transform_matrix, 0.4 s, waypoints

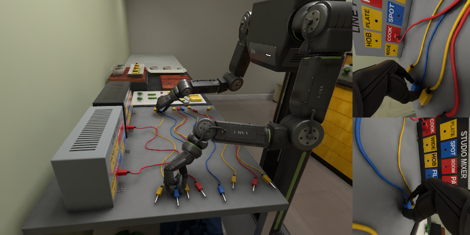R 504 -277 14, 22 -53 -82, 92 39 0, 11, tips 13 22 104, 13 56 105, 6 36 62, -8 34 55, -18 32 50. L 485 317 14, -1 58 -82, -100 -1 0, 11, tips 13 -23 105, 12 -56 105, 5 -36 62, -8 -34 55, -18 -33 50. Base. Camera 542 731 460, -11 -89 -44, -99 11 2
right matrix: -0.315 0.923 0.221 0.504 0.753 0.385 -0.533 -0.277 -0.577 -0.002 -0.817 0.014; gripper: 0.011; thumb: 0.013 0.022 0.104; index: 0.013 0.056 0.105; middle: 0.006 0.036 0.062; ring: -0.008 0.034 0.055; little: -0.018 0.032 0.050
left matrix: 0.010 -1.000 -0.008 0.485 -0.818 -0.012 0.575 0.317 -0.575 0.001 -0.818 0.014; gripper: 0.011; thumb: 0.013 -0.023 0.105; index: 0.012 -0.056 0.105; middle: 0.005 -0.036 0.062; ring: -0.008 -0.034 0.055; little: -0.018 -0.033 0.050
base: 0.000 0.000 0.000

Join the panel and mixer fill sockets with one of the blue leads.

right matrix: -0.316 0.922 0.222 0.504 0.753 0.387 -0.533 -0.276 -0.577 -0.001 -0.817 0.013; gripper: 0.006; thumb: 0.012 0.026 0.104; index: 0.013 0.052 0.105; middle: 0.006 0.037 0.061; ring: -0.008 0.034 0.054
left matrix: 0.010 -1.000 -0.008 0.485 -0.818 -0.012 0.576 0.317 -0.576 0.001 -0.818 0.013; gripper: 0.003; thumb: 0.013 -0.029 0.105; index: 0.012 -0.052 0.106; ring: -0.009 -0.034 0.054
